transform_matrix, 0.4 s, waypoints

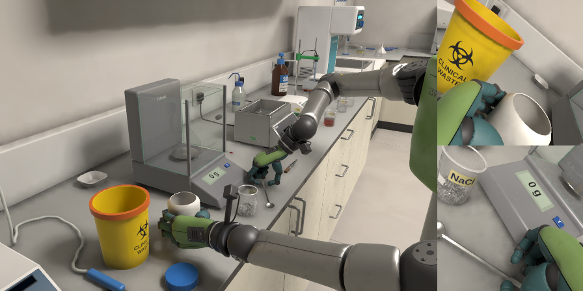R 472 -231 907, 6 0 -100, 100 3 6, 13, tips 17 27 107, 18 67 107, 7 44 74, -10 40 66, -22 40 60. L 699 8 965, 16 -95 -27, -99 -17 1, 71, tips 16 -6 124, 21 -92 125, 4 -91 125, -13 -90 122, -27 -86 109. Camera 623 745 1448, -1 -92 -38, -100 1 0
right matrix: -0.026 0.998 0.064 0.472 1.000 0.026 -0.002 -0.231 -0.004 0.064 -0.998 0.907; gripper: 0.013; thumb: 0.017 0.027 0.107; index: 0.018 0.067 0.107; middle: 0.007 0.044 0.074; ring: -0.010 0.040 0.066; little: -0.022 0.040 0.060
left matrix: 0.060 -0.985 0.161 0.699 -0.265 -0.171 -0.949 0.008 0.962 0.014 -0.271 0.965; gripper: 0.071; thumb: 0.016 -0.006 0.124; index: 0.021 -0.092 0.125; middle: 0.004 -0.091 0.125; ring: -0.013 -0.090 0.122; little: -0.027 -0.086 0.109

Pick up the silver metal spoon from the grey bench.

right matrix: -0.026 0.998 0.064 0.472 1.000 0.026 -0.002 -0.231 -0.004 0.064 -0.998 0.900; index: 0.017 0.066 0.107; ring: -0.011 0.040 0.066; little: -0.021 0.040 0.059
left matrix: 0.061 -0.985 0.161 0.699 -0.265 -0.171 -0.949 0.008 0.962 0.016 -0.272 0.964; gripper: 0.056; thumb: 0.017 -0.050 0.115; index: 0.020 -0.064 0.123; middle: 0.004 -0.076 0.123; ring: -0.012 -0.083 0.122
